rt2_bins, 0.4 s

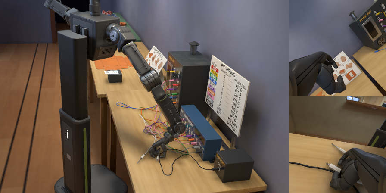R 23 -599 1, -36 -34 -87, -69 72 0, 13, tips 14 22 90, 14 57 92, 6 37 62, -8 34 56, -18 33 50. L 400 298 353, 29 -17 -94, -82 47 -34, 13, tips 14 -22 90, 14 -58 92, 5 -37 62, -8 -34 55, -18 -33 50. Base. Camera -1005 -1518 994, 64 65 -42, 73 -68 5

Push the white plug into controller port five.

0 128 129 127 128 128 128 214 128 128 128 128 129 128 128 128 128 128 128 128 128 128 128 128 128 128 128 128 128 213 128 128 128 128 128 128 128 128 128 128 128 128 128 128 128 128 128 128
